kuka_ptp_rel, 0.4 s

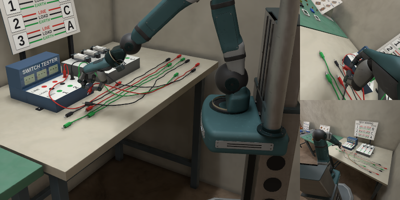R joints 1 6 128 -3 0, 565 3 92, 20 0 -98, 98 -3 20, 1, tips 18 35 106, 19 56 108, 6 44 63. Torso joints 477. Base. Camera 203 1272 667, 10 -90 -43, -99 -11 -1

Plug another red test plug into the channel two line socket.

PTP_REL {A1 2.48, A2 4.07, A3 -5.58, A4 -4.23, A5 -16.99}
GRIP(0.0)
SET_thumb({thumb_x 0.4, thumb_y 5.7, thumb_z -3.5})
SET_index({index_x 1.3, index_y -5.6, index_z -4.1})
